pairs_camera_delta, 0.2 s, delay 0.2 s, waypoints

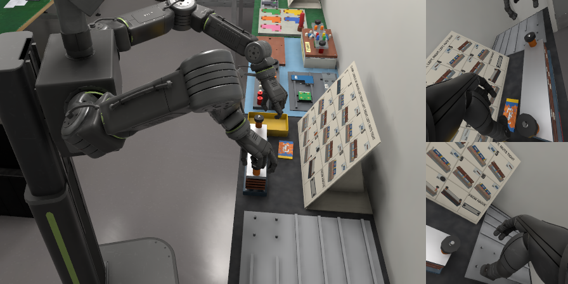R 119 62 1090, 1 78 63, 93 22 -29, 55, tips 12 5 104, 20 73 106, 5 73 105, -9 34 55, -18 33 50. L 187 -89 1313, 1 77 63, -57 -52 64, 24, tips 13 -14 94, 13 -65 96, 5 -37 60, -9 -34 54, -18 -33 49. Base. Camera 899, -1 -78 -63

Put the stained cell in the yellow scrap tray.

R: position x=-3 y=+10 z=-29 rotation rx=-0.2 ry=-9.1 rz=-7.4 grip=+1 thumb thumb_x=+0 thumb_y=+0 thumb_z=+0 index index_x=+1 index_y=+0 index_z=+0 middle middle_x=+0 middle_y=+0 middle_z=+0 little little_x=+0 little_y=+0 little_z=+0 | L: position x=+16 y=+6 z=-9 rotation rx=-0.6 ry=-9.9 rz=-8.4 grip=-9 thumb thumb_x=+1 thumb_y=+0 thumb_z=-1 index index_x=+0 index_y=+0 index_z=-2 middle middle_x=+0 middle_y=+0 middle_z=+0 ring ring_x=+0 ring_y=+0 ring_z=+1 little little_x=+0 little_y=+0 little_z=+0 | base forward=+0 left=+0 turn_left=+0.0
